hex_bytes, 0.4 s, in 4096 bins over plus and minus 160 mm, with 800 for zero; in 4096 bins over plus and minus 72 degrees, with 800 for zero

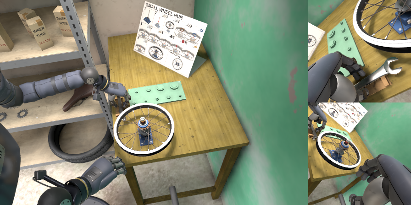R -185 705 293, 15 97 21, 56 -26 79, 40, tips 15 20 124, 21 75 125, 4 74 126, -12 75 122, -27 77 109. L -218 868 704, -8 100 -1, -98 -8 -20, 25, tips 15 -27 124, 24 -67 125, 6 -67 125, -10 -40 66, -21 -39 60. Base. Camera 897, -5 77 63, 100 6 0

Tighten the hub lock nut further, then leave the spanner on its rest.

8008008008008008009478008008008008008008008008008008008008008008008018018187BA7FD800BD0800800800800800800800800800800800800800800800800800800
